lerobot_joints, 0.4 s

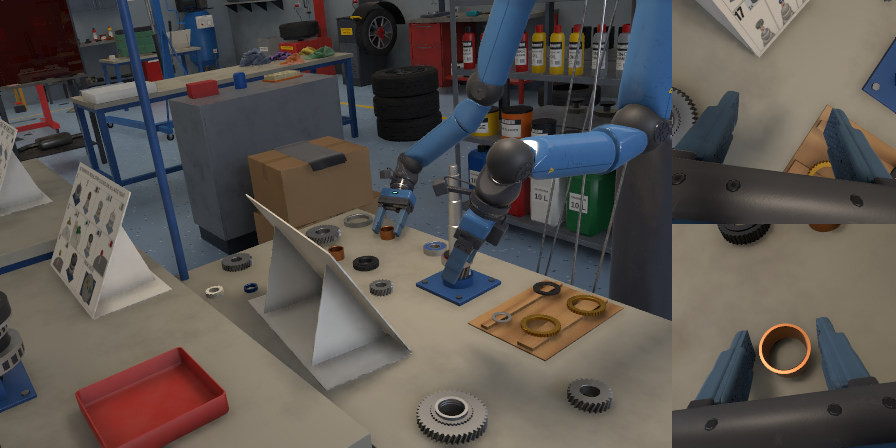R joints 49 12 41 57 -67 60, 435 -365 25, 59 49 -64, 64 -76 0, 57. L joints 11 4 95 21 -86 121, 518 222 187, 28 -31 -91, -74 -67 0, 78. Torso joints 831. Base. Camera 987 1132 695, -24 -90 -37, -95 30 -11
{"right_j1.pos": 49.2, "right_j2.pos": 12.1, "right_j3.pos": 40.9, "right_j4.pos": 56.6, "right_j5.pos": -66.9, "right_j6.pos": 60.2, "right_grip.pos": 61, "left_j1.pos": 11.5, "left_j2.pos": 4.1, "left_j3.pos": 94.9, "left_j4.pos": 21.4, "left_j5.pos": -86.0, "left_j6.pos": 121.5, "left_grip.pos": 83, "t1.pos": 831.4, "forward.pos": 0.0, "left.pos": 0.0, "turn_left.pos": 0.0}

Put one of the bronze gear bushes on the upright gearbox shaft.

{"right_j1.pos": 49.2, "right_j2.pos": 12.1, "right_j3.pos": 41.0, "right_j4.pos": 56.6, "right_j5.pos": -66.9, "right_j6.pos": 60.2, "right_grip.pos": 31, "left_j1.pos": 11.5, "left_j2.pos": 4.1, "left_j3.pos": 94.9, "left_j4.pos": 21.4, "left_j5.pos": -86.0, "left_j6.pos": 121.5, "left_grip.pos": 83, "t1.pos": 831.4, "forward.pos": 0.0, "left.pos": 0.0, "turn_left.pos": 0.0}
